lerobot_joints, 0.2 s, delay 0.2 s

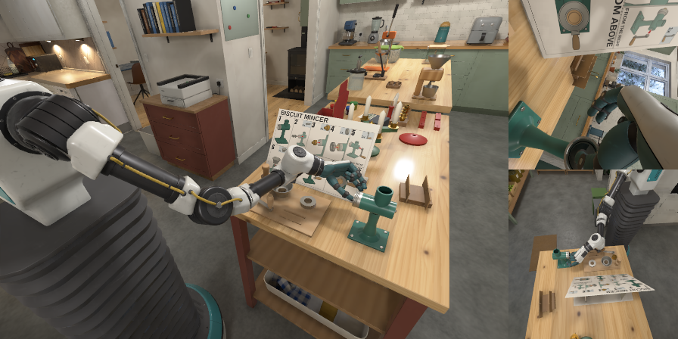R joints 22 35 58 -34 -53 7, 459 -696 997, -31 -83 -47, 94 -35 0, 52, tips 15 14 124, 24 81 125, 6 81 125, -10 40 66, -22 40 59. Torso joints 448. Base. Camera -173 -700 1492, 71 42 -56, 46 -89 -8
{"j1.pos": 22.1, "j2.pos": 34.8, "j3.pos": 58.0, "j4.pos": -34.1, "j5.pos": -53.3, "j6.pos": 7.0, "grip.pos": 54, "thumb_x.pos": 15.4, "thumb_y.pos": 13.9, "thumb_z.pos": 124.2, "index_x.pos": 24.1, "index_y.pos": 80.9, "index_z.pos": 124.9, "middle_x.pos": 5.9, "middle_y.pos": 80.6, "middle_z.pos": 125.3, "ring_x.pos": -9.9, "ring_y.pos": 40.3, "ring_z.pos": 65.7, "little_x.pos": -21.6, "little_y.pos": 39.6, "little_z.pos": 59.2, "t1.pos": 447.6, "forward.pos": 0.0, "left.pos": 0.0, "turn_left.pos": 0.0}

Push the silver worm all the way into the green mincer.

{"j1.pos": 24.4, "j2.pos": 34.2, "j3.pos": 54.2, "j4.pos": -35.7, "j5.pos": -51.3, "j6.pos": 7.6, "grip.pos": 54, "thumb_x.pos": 15.2, "thumb_y.pos": 13.7, "thumb_z.pos": 124.1, "index_x.pos": 24.2, "index_y.pos": 80.7, "index_z.pos": 124.9, "middle_x.pos": 6.0, "middle_y.pos": 80.6, "middle_z.pos": 125.3, "ring_x.pos": -10.0, "ring_y.pos": 40.5, "ring_z.pos": 65.7, "little_x.pos": -21.4, "little_y.pos": 39.6, "little_z.pos": 59.3, "t1.pos": 447.6, "forward.pos": 0.0, "left.pos": 0.0, "turn_left.pos": 0.0}
